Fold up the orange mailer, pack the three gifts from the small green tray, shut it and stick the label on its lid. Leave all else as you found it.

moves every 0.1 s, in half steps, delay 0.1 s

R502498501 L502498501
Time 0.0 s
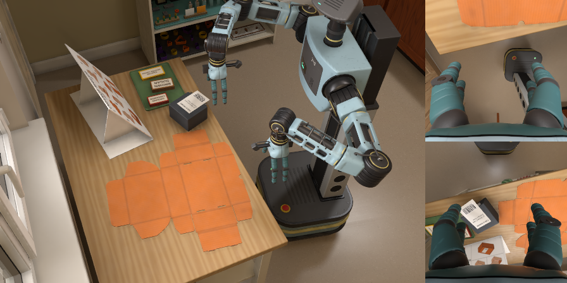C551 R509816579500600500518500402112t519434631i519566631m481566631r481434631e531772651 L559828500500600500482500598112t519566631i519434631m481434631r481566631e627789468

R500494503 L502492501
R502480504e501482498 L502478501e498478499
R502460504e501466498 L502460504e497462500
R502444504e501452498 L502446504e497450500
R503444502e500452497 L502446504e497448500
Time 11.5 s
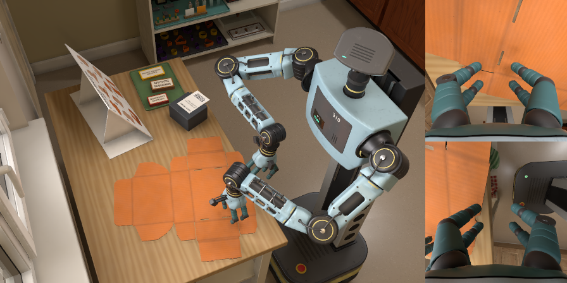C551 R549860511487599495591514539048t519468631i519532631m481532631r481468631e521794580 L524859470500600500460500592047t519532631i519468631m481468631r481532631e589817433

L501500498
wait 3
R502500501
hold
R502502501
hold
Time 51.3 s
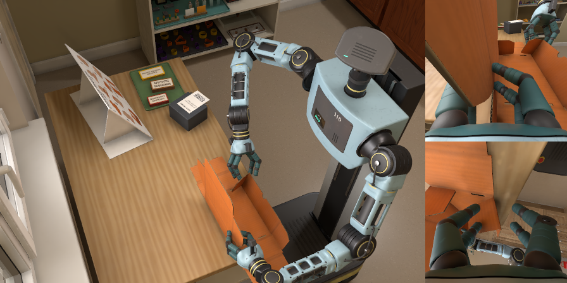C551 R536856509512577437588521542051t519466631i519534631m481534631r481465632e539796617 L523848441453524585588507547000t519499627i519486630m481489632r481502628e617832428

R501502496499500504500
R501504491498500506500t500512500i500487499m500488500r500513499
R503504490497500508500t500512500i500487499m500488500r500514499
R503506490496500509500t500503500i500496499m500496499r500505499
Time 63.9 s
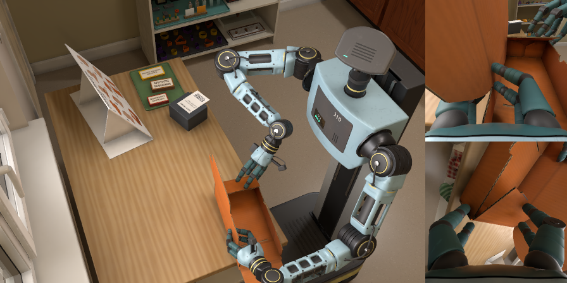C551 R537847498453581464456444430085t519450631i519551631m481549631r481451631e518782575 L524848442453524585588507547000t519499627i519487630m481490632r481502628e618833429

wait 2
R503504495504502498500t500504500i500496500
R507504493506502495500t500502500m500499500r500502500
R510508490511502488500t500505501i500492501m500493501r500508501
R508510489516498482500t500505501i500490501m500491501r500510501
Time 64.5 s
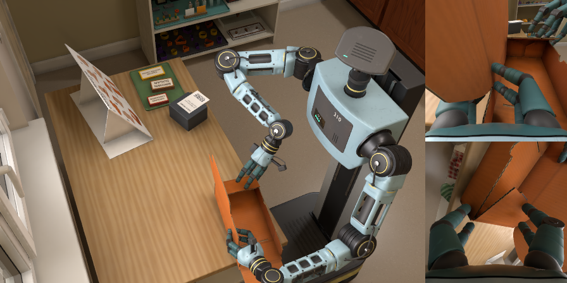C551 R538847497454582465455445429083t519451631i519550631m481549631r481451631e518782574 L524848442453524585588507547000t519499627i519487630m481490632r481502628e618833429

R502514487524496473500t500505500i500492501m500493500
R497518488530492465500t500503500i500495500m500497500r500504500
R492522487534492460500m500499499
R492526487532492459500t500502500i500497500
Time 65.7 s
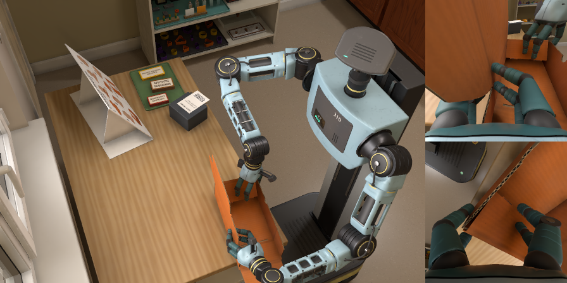C551 R538856494495600496448494415070t519456631i519543631m481544631r481459632e518784567 L524848442453524585588506547000t519499627i519487630m481490632r481502628e618833429

hold
hold
R502504504501500498500t500506500i500492499m500491500r500508499e499492502
R504506508502500497500t500515500i500479498m500478499r500522497e499496504
R506508512503498495500t500518499i500475496m500472497r500526495
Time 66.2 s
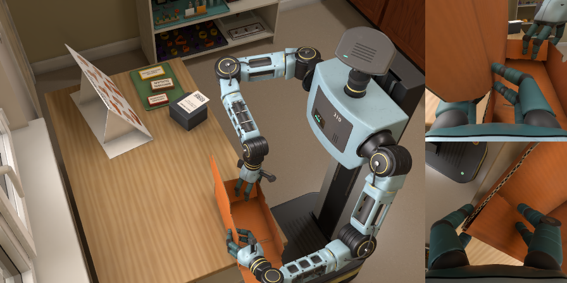C551 R538857494496600496448495415069t519457631i519542631m481543631r481460631e518784567 L524848442453524585588506547000t519499627i519487630m481490632r481502628e618833429

R506508512503498495500t500520497i500474494m500469494r500529493
R505508511t500522495i500478493m500473492r500530491
R505506506t500522495i500482494m500478493r500531490
R503504502i500488496m500482494r500529489
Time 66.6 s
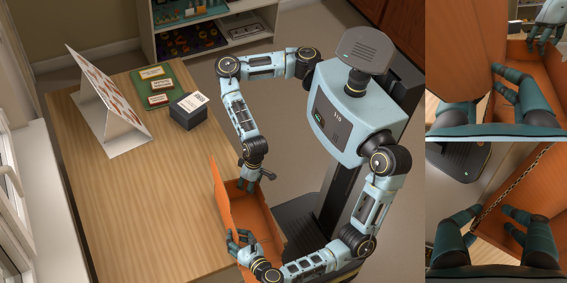C551 R539858497499600498449497414022t519474629i519513626m481520629r481475630e518784568 L524848442453524585588507547000t519499627i519487630m481490632r481502628e618833429

R503504502m500478492r500529489
R500504503i500496498m500474489r500528488
R500504503t499511496i500496498m500471487r500528487
R502506504i500494497m500470486r500529486
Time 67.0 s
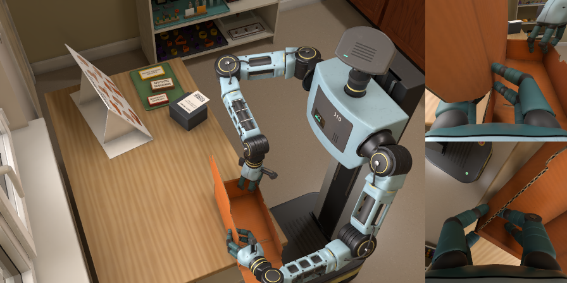C551 R540858498498600498450497413005t519482628i519503623m481523629r481480629e518784569 L524848442453524585588507547000t519499627i519487630m481490632r481502628e618833429

R504506505t499511496m500468486r500529486
R504506508498504499500i500493496
R504506508497504500500m500470487
R505506511491502506500i500492495
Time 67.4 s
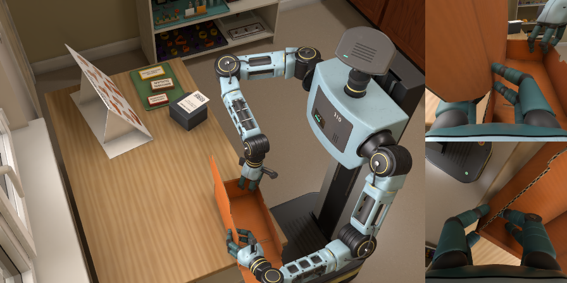C551 R540858498498600497451496413004t519483628i519503623m481524630r481481629e518784570 L524848442453524585588506547000t519499627i519487630m481490632r481502628e618833429

R505508513484502508500t500509497i500491495
R507508515479500512500i500490494m500467485r500526487
R507508515475500514500t499507498i500488493m500466485
R507508515475500514500t499506498i500487492m500466484r500524489
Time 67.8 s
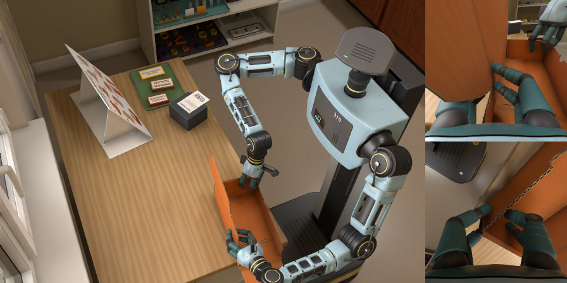C551 R541858499494599489451488414003t519486628i519505624m481525630r481484629e518784574 L524848442453524585588506547000t519499627i519487630m481490632r481502628e618833429

R505508513479502512500t499505498i500486491m500465483
R505508511484502508500m500465484r500521490
Ri500484490m500467485
Rr500520491
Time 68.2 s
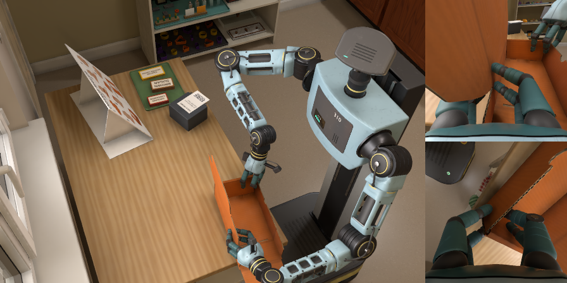C551 R541858500487597477453474416003t519487627i519507624m481526631r481486628e519785580 L524848442453524585588506547000t519499627i519487630m481490632r481502628e618833429

Rt499503499m500465483r500519492
hold
Ri500483488
hold
R501504508495502504500
R501502508491502506500r500518492
R501500508487502508500
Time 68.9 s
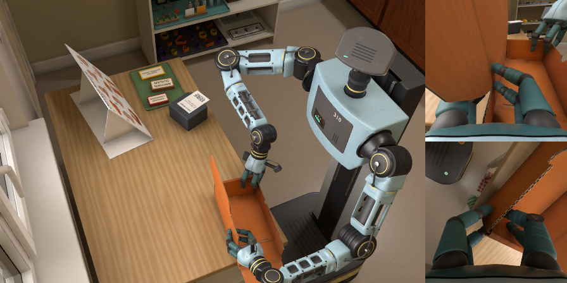C551 R541858500487596476454472416003t519487627i519506624m481526631r481487627e519785581 L524848442453524585588506547000t519499627i519487630m481490632r481502628e618833429

R501500508484504508500t499503500i500482488m500463482r501518493
R501498508484504508500
R503498507487504508500i500482487m501466484r501517493
hold
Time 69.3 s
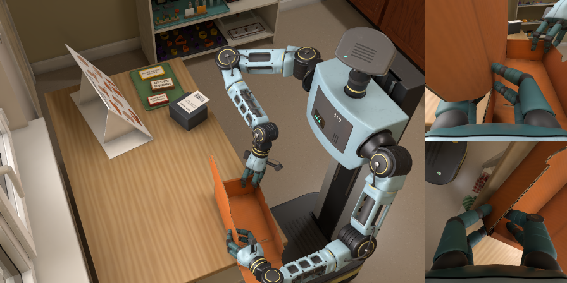C551 R541858500483594469455465418004t519486627i519506624m481525631r481486628e520786584 L524848442453524585588506547000t519499627i519487630m481490632r481502628e618833429

R501498506
Rt499503499i500481486m501466483r501517493
hold
hold
R500498507489502502500
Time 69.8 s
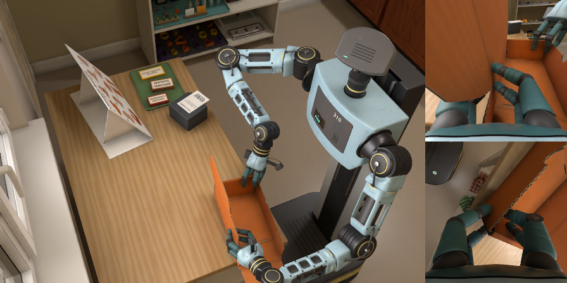C551 R541858500481593467455462419004t519486628i519506624m481525631r481486628e520786584 L524848442453524585588506547000t519499627i519487630m481490632r481502628e618833429

R501498508482502504500e508502533
R501498508474502506500i501481485m501466483r501517494
R503498507467504508500
R503496507467504508500
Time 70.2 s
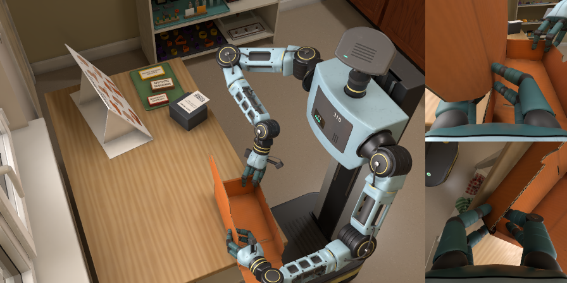C551 R541857500480589460457455422004t520485628i519505624m481525631r481486628e521787587 L524848442453524585588506547000t519499627i519487630m481490632r481502628e618833429

R504496505470504508500
Ri501481485m501466483r501516495
R502498501485502504500
R502498501
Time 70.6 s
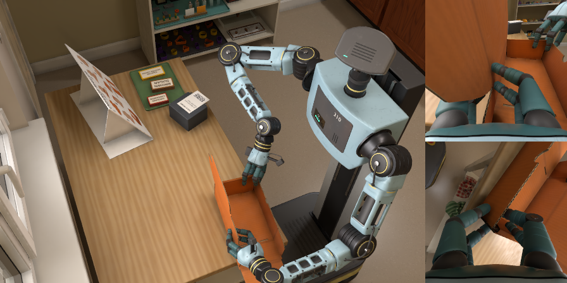C551 R541857500477583450458445428005t520484628i519505624m481524631r481484628e523789594 L524848442453524585588506547000t519499627i519487630m481490632r481502628e618833429

Rm501467483r501518494
hold
Ri501482485m501467482r501518494
R500498500497504498500t499503499i500490493m501482493r501509497
R498496496506504495500t500499500i500500501m500500501r500499500
R493496493519504491500t500498500i500502500m500502500r500498500
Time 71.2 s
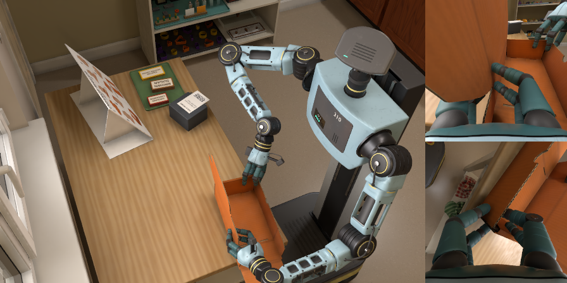C551 R541857500477583450458445428005t520484628i519505624m481524631r481484628e523789594 L524848442453524585588506547000t519499627i519487630m481490632r481502628e618833429

R491494489531504488500t500496500i500504500m500504499r500495500
R488498486542502483500t499492501i500514503m500507499r500491501
R490500483546502481500t499490502i500518505r500489502
R490508486547502479500t499490502i500517505m500503500r500489502
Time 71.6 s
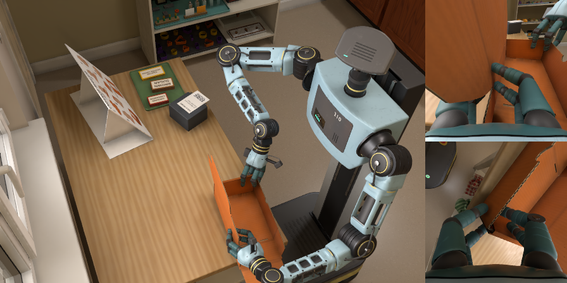C551 R540857500481591463454459421015t520478629i519510625m481529631r481479629e520786587 L524848442453524585588506547000t519499627i519486630m481490632r481502628e618833429

R494516488545500478500t499492502i500511504r500493502
R495522489542500476500t499498501i500507502m500499501r500498501
R497524490537500480500t500501500e498500434
R497520493527500483500t500503500m500498501
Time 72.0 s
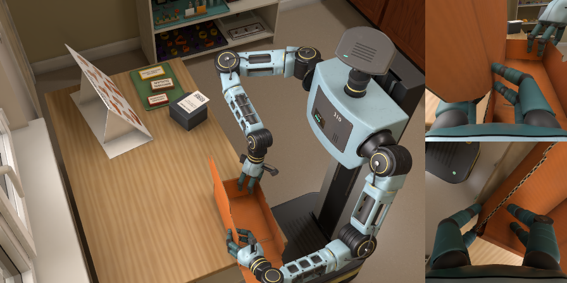C551 R539859498493599488451486414042t519468631i519526630m481533631r481470631e518784574 L524848442453524585588506547000t519499627i519486630m481490632r481502628e618833429

Rm500497501
Ri500501501m500497500
Rm500497500
Rm500497499
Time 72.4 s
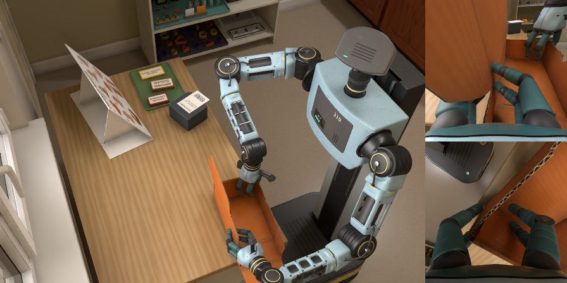C551 R539861498500600500450500413041t519471631i519528631m481532632r481471631e518784568 L524848442453524585588506547000t519499627i519486630m481490632r481502628e618833429

Rm500497499
Rt500506500i500494500m500498499r500506500
R502500501t500512500i500488500m500499500r500512500
R503500502499500502500t500507500i500487500r500512500
R502500504496500502500t500498500i500488500m500499500r500509500
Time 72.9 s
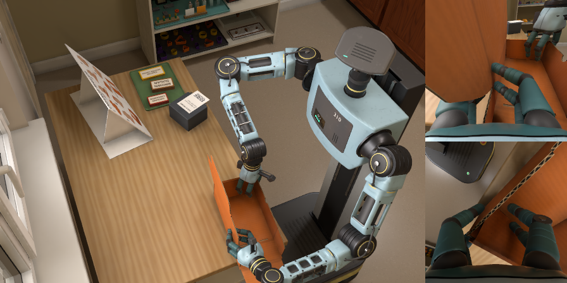C551 R539861498500600500450500413033t519475632i519524631m481532631r481475631e518784568 L524848442453524585588506547000t519499627i519486630m481490632r481502628e618833429

R502500504495500504500t500508497i500490496m500484497r500510496
R504498505492500504500t500518493i500481490m500470491r500522490
R505498506491500506500t500518493i500482489r500524488
R503496507487500508500t500514494i500486492m500473491r500524488
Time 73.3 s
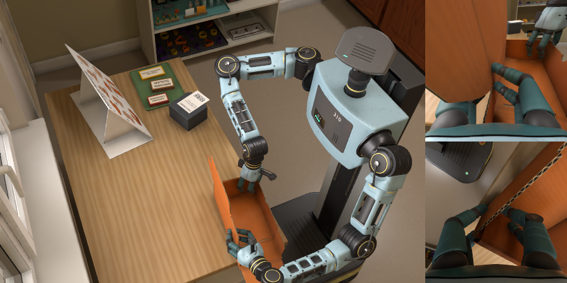C551 R540861499498600497451497413011t519481630i519509628m481528631r481482630e518784570 L524848442453524585588506547000t519499627i519486630m481490632r481502628e618833429

R503496507482500512500t500512495i500489493m500470488r500525487
R503496510478500514500t499513495i500485491m500467486r500527486
R503496510475498514500m500469486
R504496508479500512500i500484490m500472488r500524487
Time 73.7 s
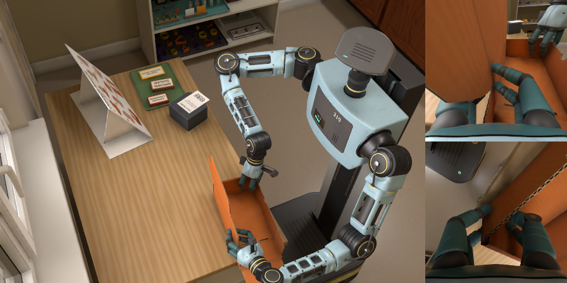C551 R540861500493599488452486414002t519487628i519505626m481523630r481487629e518784575 L524848442453524585588506547000t519499627i519486630m481490632r481502628e618833429

R504494505480500510500i500482488m500481491
Ri500481488r500521488
Ri500480487m500480491
hold
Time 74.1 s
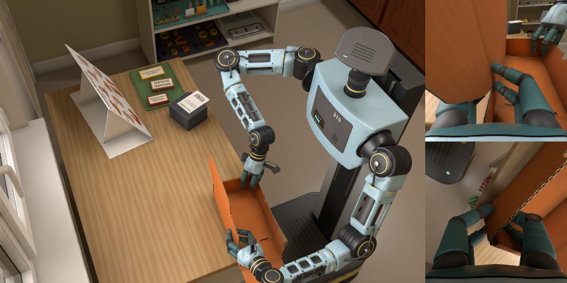C551 R540860500488597477453474416002t519489627i519507626m481518629r481489628e519785580 L524848442453524585588506547000t519499627i519486630m481490632r481502628e618833429

hold
R500498503t499507497i500484490m500481491r500517491 L504514501506502499500t499490494i500524487m500527484r500481488
R500500503t499504499i500488493m500486494r500513494 L504510501514504505500t500496499i500509497m500510496r500493497
R500502503t499502500i500490495m500489496r500509496 L503504500525506510500t500501500i500499500m500499500r500501500
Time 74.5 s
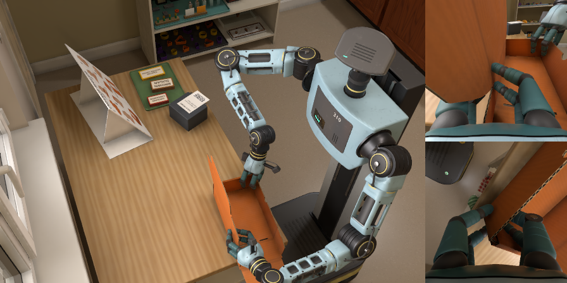C551 R541860501487596476453473416002t519489627i519507626m481518629r481489628e519785581 L524848442453522586588506547000t519499627i519486630m481490632r481502628e618833429

R500504503t499501500i500492495m500491496r500507497 L503496495530504514500t500503500i500497500m500497500r500503500
R500504503t499500500i500490494m500493497r500506498 L511490468530498514500t500505499i500496499m500496499r500505500
R502504501m500494498r500505499 L521484434523490512500t499514502i500493500m500493499r500511502
Ri500492495m500495498r500504499 L536486395513482509500t499513503m500495499r500511502
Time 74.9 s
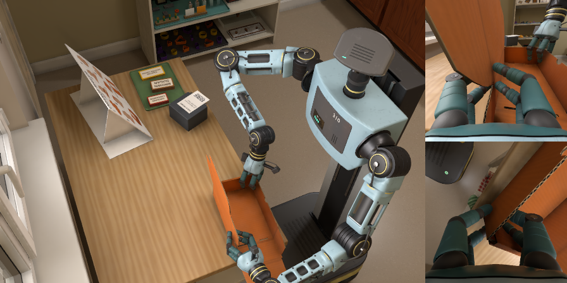C551 R540861501487596476453473416004t519487628i519507626m481519629r481488628e519785581 L524847440453505588588505546005t519503627i519482631m481486632r481506628e615833431

Rt500501500i500494496m500496498 L549484380501480513500t499510503m500498499r500509502
Rt500498501i500496498m500499499r500502499 L565472419481494526500t500505502i500499500
Rt500497501i500498499m500502500r500499500 L578456477462514542500i500502500r500502501
Ri500498499 L591440538445534556500i500506500r500501501e565504485
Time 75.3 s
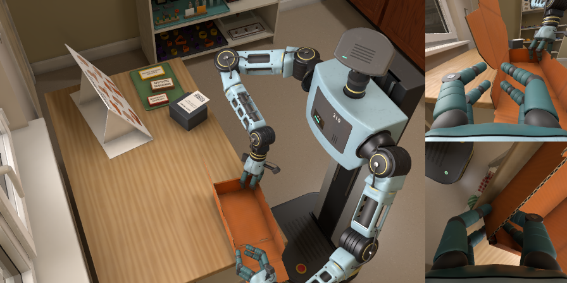C551 R540861500487596476453473416006t519485629i519507626m481520629r481487629e519785581 L532844423447502585584514553022t518516630i519477631m481483631r481516630e619831426

Ri500499499r500499500 L598432573435548567500r500501501
Rt500502500i500496499m500497500r500503500 L597428592429554572500t500501500e571494480
Rt500505500i500495499m500496500r500504500 L586432603429556575500e562490478
L543452622430548578500
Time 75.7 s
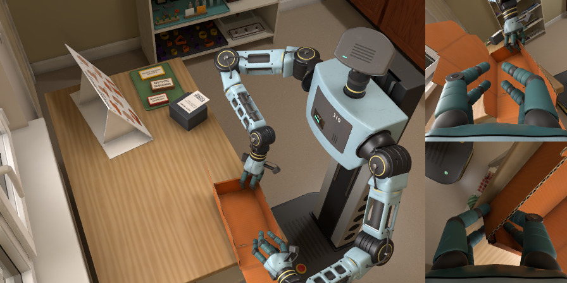C551 R540861501487596476453473416007t519484630i519507626m481521629r481486629e519785581 L547834434464518592580557519018t519517631i519483631m481483631r481517631e630832424

Rm500496499r500504499 L492474642431540583500
Rt499503499 L442494660431532589500
L410504670434526593500
L397510675435522594500
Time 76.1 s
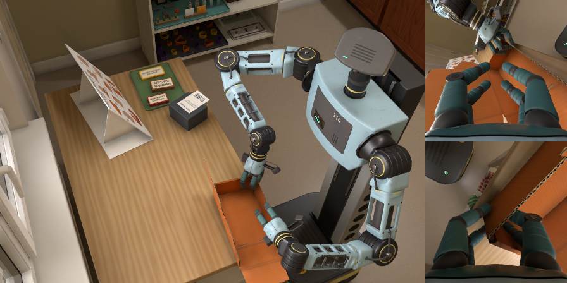C551 R540861500487596476453473416006t519485630i519507627m481520630r481487629e519785581 L546831456471540587546585476018t519517631i519483631m481483631r481517631e633833425

L395512673439520592500
L402518664450516577500
L414526650460512560500
L435532625475506539500
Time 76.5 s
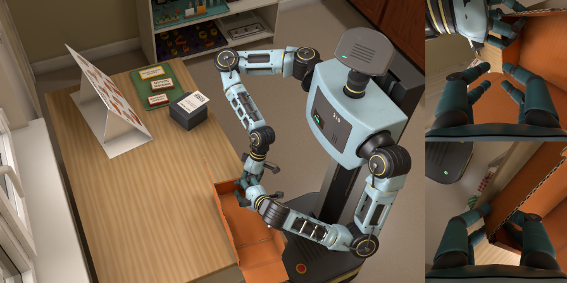C551 R540861501487596476453473416006t519485630i519507627m481520630r481487629e519785581 L529834482459551576501583445018t519517631i519483631m481483631r481517631e623836432

L453534599485502524500
L473532569
L486532544e494510533
L495532524
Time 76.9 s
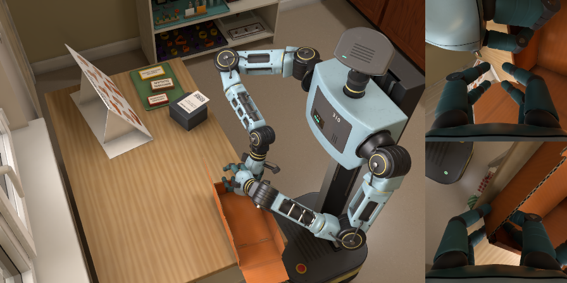C551 R540861501487596476453473416006t519485630i519507627m481520630r481487629e519785581 L520840497454552572489577438018t519517631i519483631m481483631r481517631e616838440

L499532512
L502528504
L503524502t500501501
L503520502t500504502
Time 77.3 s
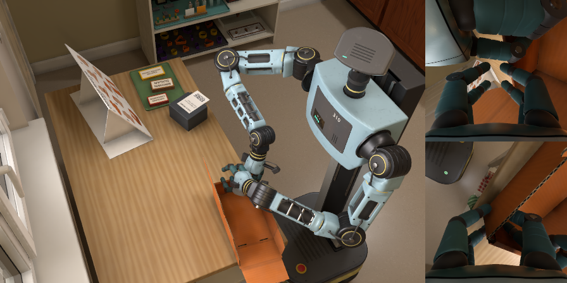C551 R540861501487596476453473416006t519485630i519507627m481520630r481487629e519785581 L520844499453551572489577438013t518512629i519483631m481483631r481517631e617839443

Rt500504499i500494497r500504499 Lt501508503
Rt500505498i500492496m500494498r500506498 Lt501511504
Rt500506498i500491495m500493498r500507498 Lt502514505
Ri500490495m500492498r500508498 Lt502516505
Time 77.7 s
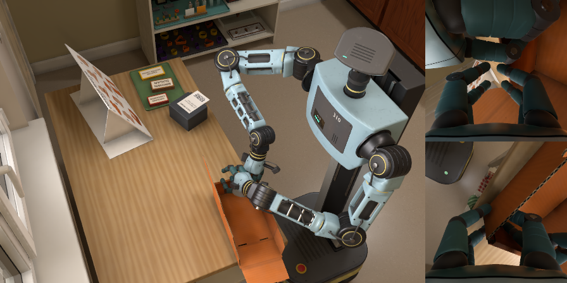C551 R540861501487596476453473416005t519485630i519506627m481520630r481487629e519785581 L520845498453551572489577438009t518508628i519483631m481483631r481517631e617839443

Lt502517505
Rm500493498 Lt502519505
Rr500507497 Lt502520506
Rt500503499i500495498m500497499r500504499 L503502500t502522506
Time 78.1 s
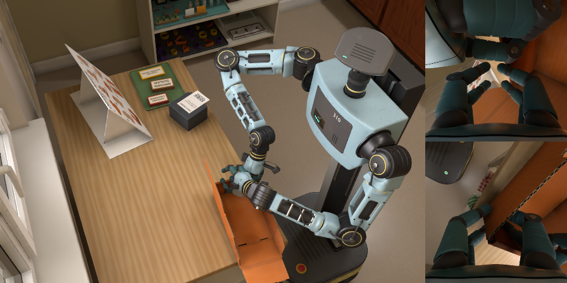C551 R540861501487596476453473416004t519485630i519506626m481519630r481488630e519785581 L520844498453551572489577438010t518509628i519483631m481483631r481517631e617839443

Rt500499500i500499500m500500499r500500499 L503486492t503523506
Rt500498500i500502500m500502500r500498500 L510470473t503524505
R502498501t500496500i500504500m500503500r500495500 L518456447501500496500t502522503
R499488502t500491500i500512501m500507500r500488501 L541454411501500491500t501518502
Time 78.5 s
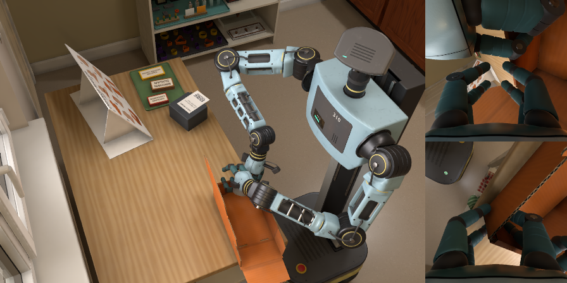C551 R540861501487596476453473416008t519484630i519508627m481522630r481487630e519785581 L520841497453551572489578438022t520521633i519483631m481483631r481517631e616839442

R497472500t500491501i500517503m500509501r500489501 L568460381506502485500t499503500
R496450499503502500500i500513503m500507501e497468500 L590474360510504480500t498488498e568480433
R495430497509508494500m500500501r500496501e494456491 L606484349510506475500t498484497e581478432
R492420497519506491500i500504501m500497500 L614496348511506474500e586474439
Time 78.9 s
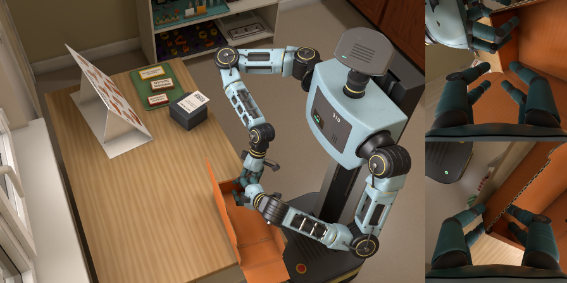C551 R540857501487596477453473416032t519475631i519523630m481530631r481476631e519783581 L531836478458553574496580440026t519526633i519483631m481483631r481517631e623836432

R488422496527498487500 L620508350511506471500e590468444
R480436498529472487500m500498500r500499500 L624518355512506469500e589466451
R469460502530442489500 L627524360512508469500t500499500
R462482505526416491500 L627532374511506474500
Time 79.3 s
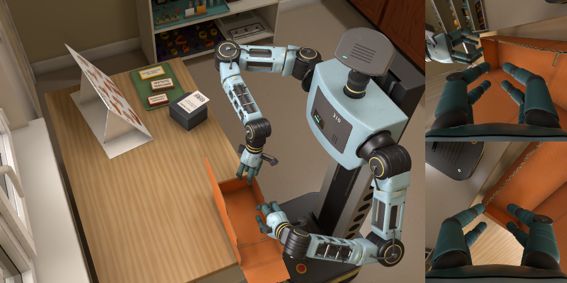C551 R537845500494599490456488411035t519474631i519525630m481527631r481474631e518775578 L550837454468553578507584446019t518518631i519483631m481483631r481517631e638832423

R459498505521402495500 L623542394508506481500
R463506503512404497500 L614548417504504488500
R470510498507414497500 L600548439
R477510498503434500500 L576538459
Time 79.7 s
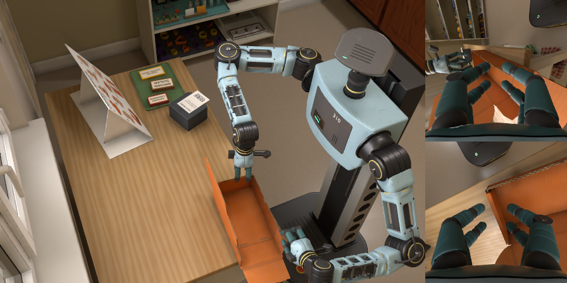C551 R531844501500600499506499400035t519474631i519526631m481526631r481474631e518774576 L569844436475552582515585450018t518517631i519483631m481483631r481517631e652827420

L545524478
hold
L506502499
hold
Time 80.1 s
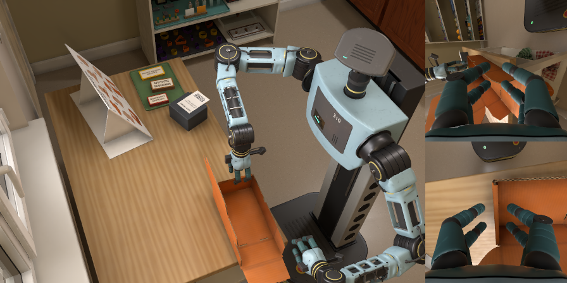C551 R529845500500600500528500404035t519474631i519526631m481526631r481474631e518775575 L577848432476553582515585450018t518517631i519483631m481483631r481517631e659825421

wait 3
R502498504
R503498507
hold
hold
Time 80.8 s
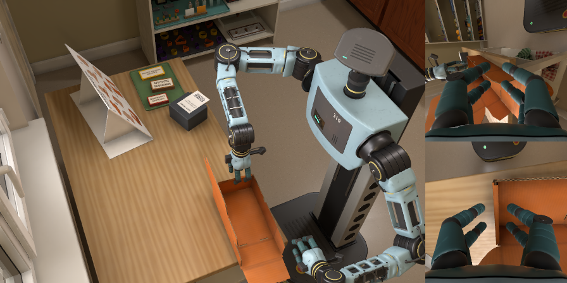C551 R529845501500600500528500404035t519474631i519526631m481526631r481474631e518775575 L577848432476553582515585449018t518517631i519483631m481483631r481517631e659825421

hold
hold
R500520503500498500500t500505500i500496501m500495500r500505500
R499542502500496500500e499510494
R498566503t500505500i500496500r500505500
